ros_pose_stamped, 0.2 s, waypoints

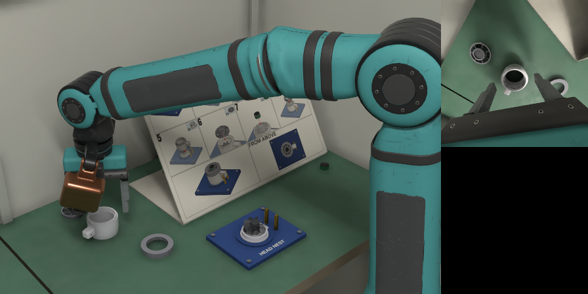R 636 42 57, 0 0 -100, -81 -58 0, 81. Camera -79 820 787, 43 -75 -50, -87 -50 -1
pose: {position: {x: 0.6356, y: 0.0419, z: 0.0574}, orientation: {x: -0.889, y: 0.458, z: 0.000, w: 0.001}}
gripper: {position: 0.0805}

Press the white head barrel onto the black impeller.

pose: {position: {x: 0.6355, y: 0.0426, z: 0.0412}, orientation: {x: -0.889, y: 0.458, z: 0.000, w: 0.001}}
